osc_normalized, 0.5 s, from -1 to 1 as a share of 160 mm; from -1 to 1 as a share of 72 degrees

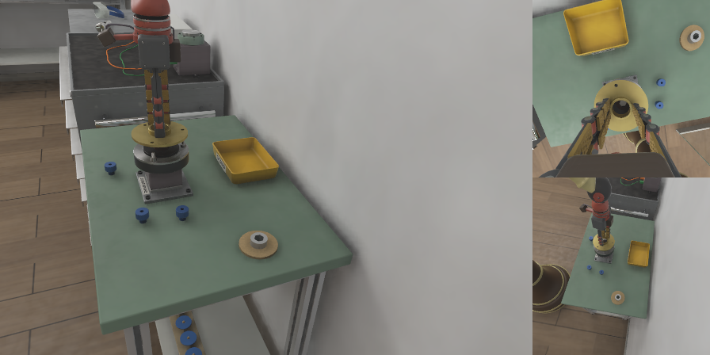R 629 249 154, 0 0 -100, 4 -100 0, 44. Camera 662 -508 507, 22 81 -54, 97 -21 9

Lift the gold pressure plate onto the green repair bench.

[-0.217, 0.633, 0.070, 0.000, 0.000, 0.000, 0.47]
